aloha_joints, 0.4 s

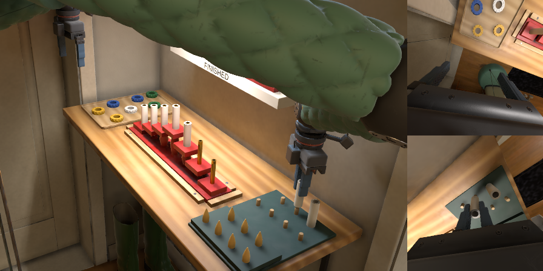R joints 56 62 -87 97 -111 65 -101, 691 -449 85, 0 0 -100, -64 -77 0, 19. L joints 17 42 -20 114 48 -110 23, 650 356 222, 0 0 -100, -17 -99 0, 110. Torso joints 924. Base. Camera -169 -800 684, 71 53 -47, 62 -78 5
[0.297, 0.725, -0.354, 1.991, 0.831, -1.918, 0.400, 1.00, 0.984, 1.082, -1.520, 1.690, -1.930, 1.140, -1.762, 0.17, 0.924, 0.000, 0.000, 0.000]

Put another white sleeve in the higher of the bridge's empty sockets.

[0.297, 0.725, -0.354, 1.990, 0.831, -1.918, 0.399, 1.00, 1.014, 1.127, -1.508, 1.886, -2.024, 1.223, -1.609, 0.16, 0.924, 0.000, 0.000, 0.000]
